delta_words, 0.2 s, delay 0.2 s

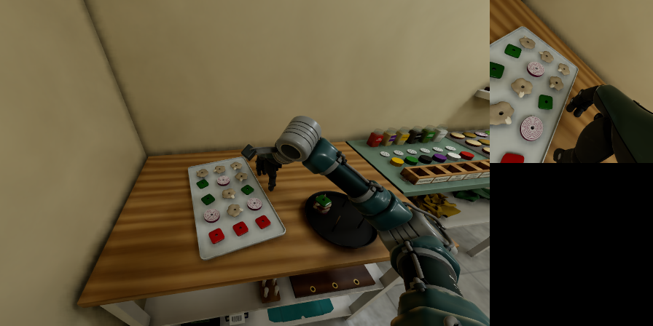R 65 384 420, 0 100 -1, -28 1 96, 58, tips 15 11 125, 24 83 125, 7 83 125, -10 40 66, -21 39 60. Base. Head -14 37. Camera 1373, 0 61 79, 100 0 0

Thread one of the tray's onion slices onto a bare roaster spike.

R left 20 down 42 away 2 cw 17 open 1t500500500i500500500m500500500r500501499l500500500 B500500500
